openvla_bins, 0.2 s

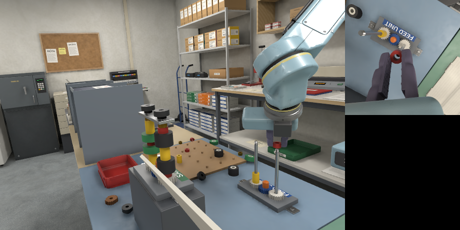R 245 59 518, 27 74 62, 91 1 -40, 16. Camera 344, -8 -97 -22

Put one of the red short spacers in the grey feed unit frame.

128 134 129 128 128 128 0
